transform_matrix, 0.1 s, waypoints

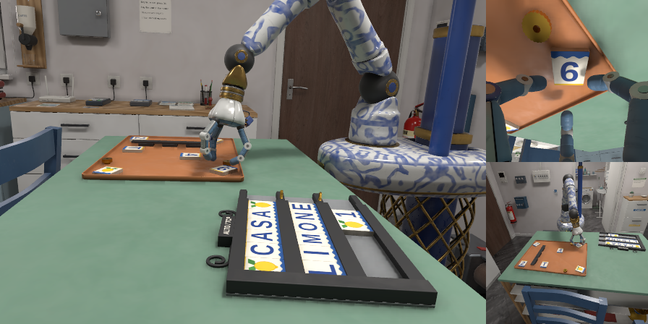R 541 181 40, 20 21 -96, -29 94 15, 58, tips 0 -37 139, 32 18 139, -32 18 138. Base. Camera 593 1081 259, -12 -96 -24, -99 12 4
matrix: -0.936 -0.292 0.198 0.541 -0.249 0.945 0.213 0.181 -0.250 0.150 -0.957 0.040; gripper: 0.058; thumb: 0.000 -0.037 0.139; index: 0.032 0.018 0.139; middle: -0.032 0.018 0.138
base: 0.000 0.000 0.000

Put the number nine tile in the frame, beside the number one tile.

matrix: -0.936 -0.290 0.200 0.536 -0.247 0.946 0.211 0.182 -0.250 0.148 -0.957 0.029; gripper: 0.057; middle: -0.032 0.018 0.139
